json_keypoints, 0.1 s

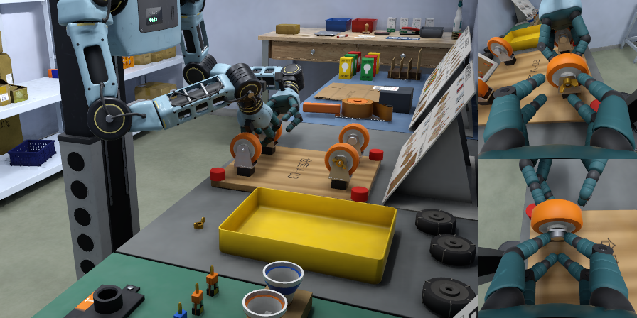R 378 45 918, 1 64 -77, 100 -1 0, 18, tips 18 -17 131, 19 17 131, -19 7 131, -19 -7 131. L 395 127 932, 8 -91 -40, -98 1 -20, 46, tips 19 37 132, 19 -25 131, -19 -25 131, -19 25 131. Base. Camera 781 -1176 1316, -34 88 -34, 93 36 -1
{"right": {"points": [376.6, -32.5, 1009.9, 359.2, 44.8, 917.9, 396.8, 44.3, 918.1], "thumb": [18.1, -16.7, 131.5], "index": [18.6, 17.1, 131.5], "middle": [-18.6, 6.8, 131.1], "ring": [-18.6, -7.0, 130.8]}, "left": {"points": [385.5, 237.0, 980.3, 362.2, 127.6, 925.6, 427.3, 127.3, 938.9], "thumb": [19.4, 37.4, 131.9], "index": [18.6, -25.3, 130.9], "middle": [-18.6, -25.1, 130.9], "ring": [-18.6, 25.1, 131.2]}, "base": [0.0, 0.0, 0.000]}

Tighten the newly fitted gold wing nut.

{"right": {"points": [377.0, -31.2, 1009.9, 356.5, 46.1, 917.8, 400.1, 45.6, 918.0], "thumb": [18.1, -21.7, 131.4], "index": [18.6, 20.6, 130.9], "middle": [-18.6, 10.8, 131.1], "ring": [-18.6, -11.0, 130.7]}, "left": {"points": [385.6, 237.5, 980.4, 366.6, 128.1, 926.6, 423.1, 127.7, 938.2], "thumb": [18.4, 27.1, 131.4], "index": [18.6, -25.4, 130.8], "middle": [-18.6, -25.2, 130.8], "ring": [-18.6, 25.4, 131.1]}, "base": [0.2, 0.1, 0.000]}
